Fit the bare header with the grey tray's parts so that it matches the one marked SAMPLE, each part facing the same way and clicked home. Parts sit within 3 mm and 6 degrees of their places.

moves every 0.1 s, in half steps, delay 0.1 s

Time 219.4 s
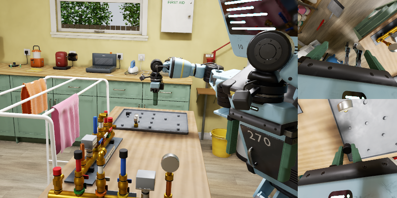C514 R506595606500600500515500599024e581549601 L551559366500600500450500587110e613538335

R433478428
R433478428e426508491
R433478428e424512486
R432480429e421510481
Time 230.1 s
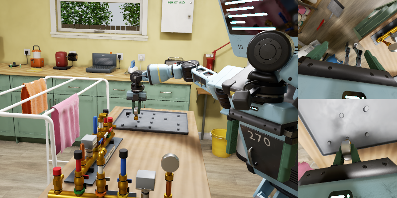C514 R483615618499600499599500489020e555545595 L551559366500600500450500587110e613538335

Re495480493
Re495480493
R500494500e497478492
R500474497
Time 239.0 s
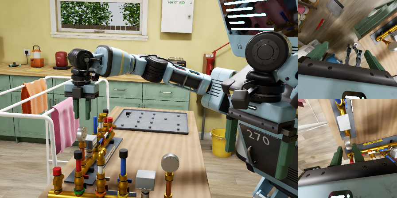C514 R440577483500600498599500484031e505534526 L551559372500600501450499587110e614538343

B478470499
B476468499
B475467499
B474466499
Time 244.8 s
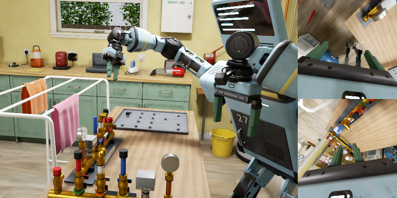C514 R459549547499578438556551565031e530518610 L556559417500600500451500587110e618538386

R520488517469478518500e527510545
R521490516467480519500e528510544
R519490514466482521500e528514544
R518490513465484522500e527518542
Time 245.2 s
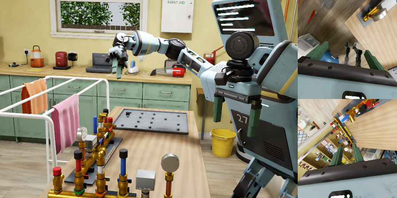C514 R463547550500560420537574556031e536520619 L556559417500600500451500587110e618538386

R516490512463488524500e525522541
R515492510463490524500e524528540
R515494510462492525500e522530538
R512494508459496525500e522532535
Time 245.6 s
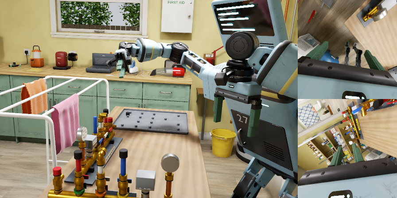C514 R467545553497535406518592534031e542526628 L556559417500600500451500587110e618538386

R510496506459500525500e521538534
R507498504460504524500e519538530
R506498502463508524500e516540527
R503502500463510524500e514548526
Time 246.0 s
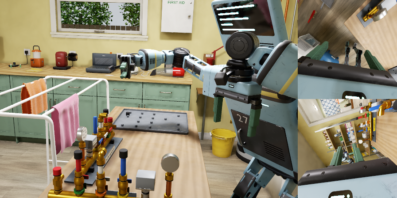C514 R469544554491504401500600504031e546534635 L556559417500600500451500587110e618538386

R503502497463510524500e506556521
R502496494466508526500
R506478490474504533500e492574509
R509458489483496538500e486580501
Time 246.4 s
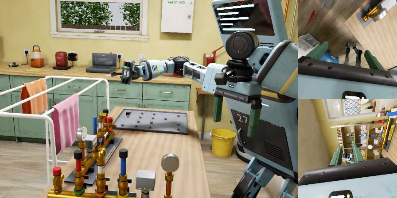C514 R469542553487477403479596480031e546549639 L556559418500600500451500587110e618538386

R511448494488492540500
R506452500495494539500
R499456502500496537500
R493460502499500534500
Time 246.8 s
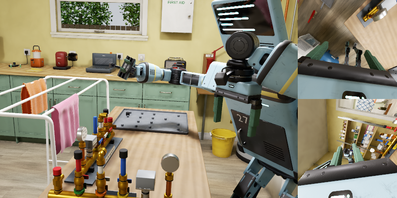C514 R471531552499471404452584475031e540565635 L556559418500600500451500587110e618538386

R486464501500502530500e462548461
R480466498500504527500e459550453
R473468497500508524500e457544446
R469468496500510521500e460536443
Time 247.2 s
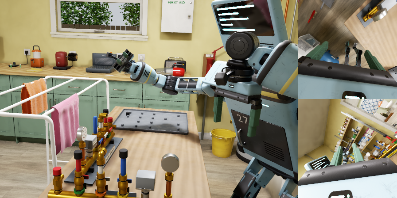C514 R467524552502471404435572477031e531575625 L556559418500600500451500587110e618538386

R464468492500512516500e456528438
R460470488501512511500e456522432
R458468484499512507500e456512429
R455470479499514504500e458504426
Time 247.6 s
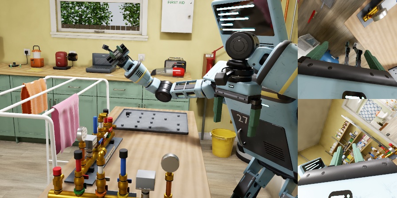C514 R458517550497471404426565483031e521579610 L556559417500600500451500587110e618538386

R453470475499514502500e460496422
R453468469500512497500e462488419
R455468460499510492500e465482416
R460464454496504483500e467472410
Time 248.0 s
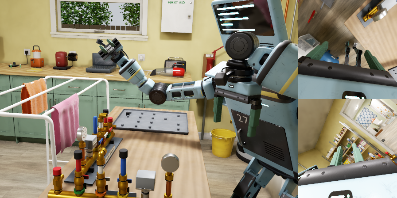C514 R448510543488471405427567488031e513577592 L556559417500600500451500587110e618538386

R471460451487490470500e472468401
R490462457471466448500e483476405
R511470470458442436500e493490417
R525478484451426435500e500502431
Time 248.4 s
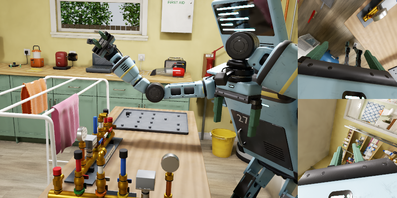C514 R445502534499455411461582459031e508571572 L556559417500600500451500587110e618538386

R533480489449416437500e503510430
R540478488451408444500e507512426
R541478483452404455500e511510424
R537482488455404463500e515508428
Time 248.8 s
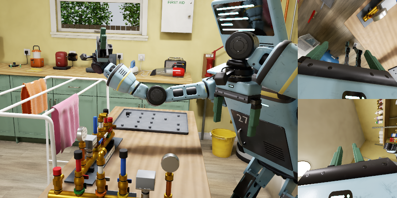C514 R453498531524421444535561429031e510574556 L556559417500600500451500587110e618538386

R531488495458406471500e517502432
R524494506460408478500e519500436
R517502517461410484500e516500442
R509512529463414491500
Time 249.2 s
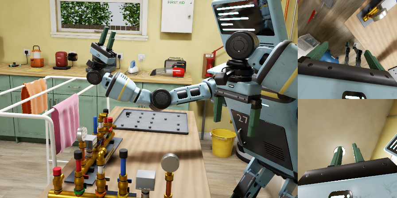C514 R459497532532406493586532461031e514574542 L556559417500600500451500587110e618538386

R504522538463418500500
R497530543462422507500
R493538544460428512500
R489548543457432515500e511492475
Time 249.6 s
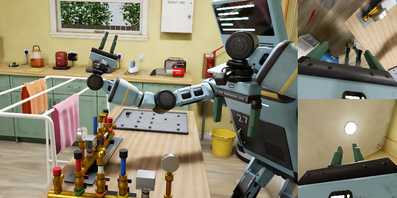C514 R458504541527411538595532508031e517572533 L556559417500600500451500587110e618538386

R485556538457438518500
R482564529457442521500
R482570521456448523500
R481576513456452523500
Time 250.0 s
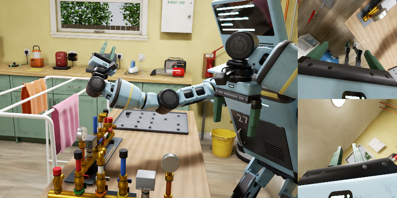C514 R454518547514433573578553534031e519571527 L556559417500600500451500587110e618538386

R482578505455458524500
R483582495453464523500e512490481
R486584485453468523500e513494482
R489586479453472523500e513492479
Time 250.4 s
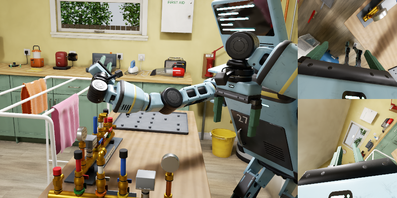C514 R451536546499464593556577530031e522569522 L556559417500600500451500587110e618538386

R491584474453478520500e514486481
R494582473454482516500e509490481
R496576475454488510500e509488487
R494570479455492503500e502480491
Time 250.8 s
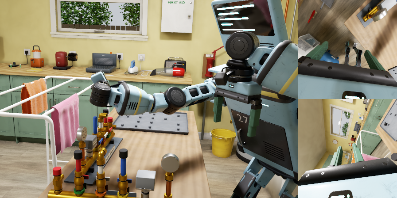C514 R449554540488497599543590507031e525567519 L556559417500600500451500587110e618538386

R495564485456496496500e498476499
R495554490457498489500e493472505
R493546499456498480500e489470512
R490536502456496474500
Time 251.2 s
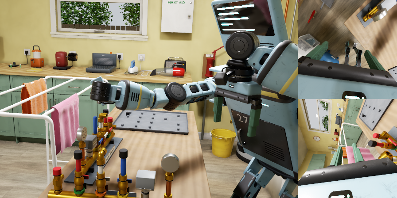C514 R448567538488531594550584479031e523561520 L556559417500600500451500587110e618538386

R489530506456494472500
R489524506457492470500
R490516502457488470500
R492508501458486471500
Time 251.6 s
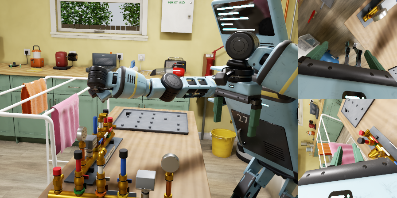C514 R446572538493562578569560459031e520552525 L556559418500600500451500587110e618538386

R493504496459484474500
R494500492460482478500
R495496488462480480500
R496490486462480483500
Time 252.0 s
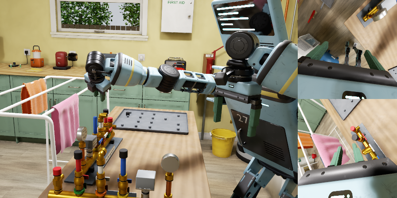C514 R445572537497583555583533456031e517544532 L556559417500600500451500587110e618538386

R498486485464480487500
R497486482467480489500
R499484480470482489500
R500480482473482492500e491478532
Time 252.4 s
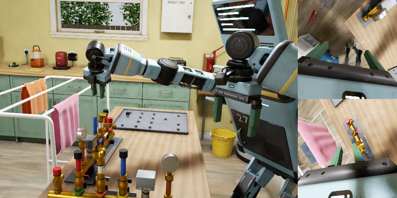C514 R444569532498595532592514463031e516537539 L556559417500600500451500587110e618538386

R500480484474482493500e501488514
R502482483476484494500e501486514
R502480486477486496500e501482517
R502482486480486498500e498484514
